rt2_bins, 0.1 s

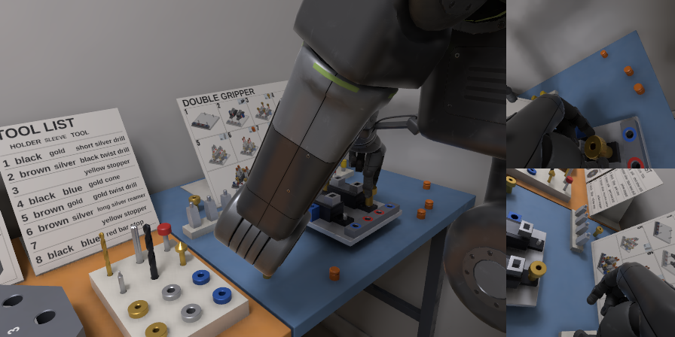R 535 -137 152, 0 0 -100, 25 97 0, 21, tips 15 22 124, 15 73 125, 6 44 74, -10 40 66, -22 39 60. L 343 -89 96, 2 0 -100, -53 85 -1, 17, tips 18 -26 124, 15 -70 126, 7 -44 70, -10 -42 62, -22 -41 56. Base. Camera -187 456 425, 84 -42 -36, -46 -88 -4

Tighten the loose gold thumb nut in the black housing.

0 128 128 128 128 128 128 199 128 128 128 128 128 128 128 128 128 128 128 128 128 128 128 128 128 128 128 128 128 255 128 121 126 129 134 126 128 128 128 128 128 128 128 128 128 128 128 128
